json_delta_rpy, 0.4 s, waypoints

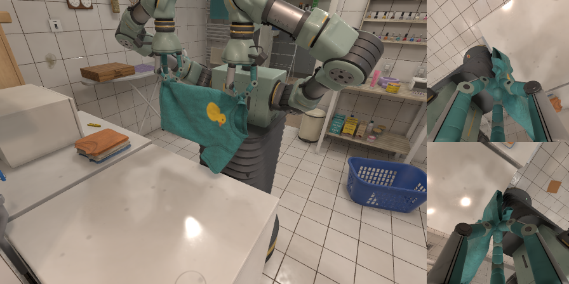R 365 -133 1165, -1 0 -100, -100 1 1, 2, tips 0 -10 143, 7 4 143, -8 4 143. L 364 124 1165, 0 0 -100, 100 0 0, 3, tips 0 10 143, 8 -5 143, -7 -5 143. Base. Camera 905 396 1368, -73 -46 -51, -55 83 2

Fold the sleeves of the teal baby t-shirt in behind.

{"right": {"position": {"x": -17.7, "y": -1.0, "z": -0.7}, "rotation": {"roll": 0.3, "pitch": -0.4, "yaw": 0.5}, "grip": 0.13, "thumb": {"thumb_x": 0.0, "thumb_y": 19.8, "thumb_z": -12.8}, "index": {"index_x": -24.7, "index_y": -14.1, "index_z": -20.9}, "middle": {"middle_x": 26.0, "middle_y": -14.9, "middle_z": -22.0}}, "left": {"position": {"x": -16.7, "y": 0.2, "z": 0.1}, "rotation": {"roll": -0.1, "pitch": -0.7, "yaw": 0.5}, "grip": 0.11, "thumb": {"thumb_x": 0.0, "thumb_y": -19.2, "thumb_z": -11.9}, "index": {"index_x": -24.8, "index_y": 15.0, "index_z": -21.1}, "middle": {"middle_x": 24.0, "middle_y": 14.0, "middle_z": -20.0}}}
